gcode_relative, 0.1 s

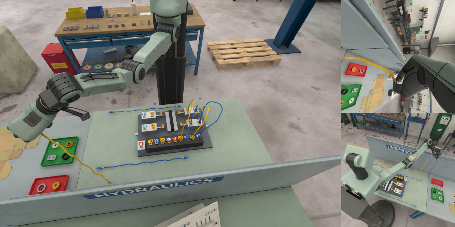R 787 -447 541, -32 -63 -70, 89 -45 -1, 0, tips 19 43 148, 22 69 150, 9 54 76, -14 52 67. Base. Camera 1076 63 1033, -62 -4 -79, -5 100 -1

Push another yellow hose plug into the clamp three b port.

G4 P0
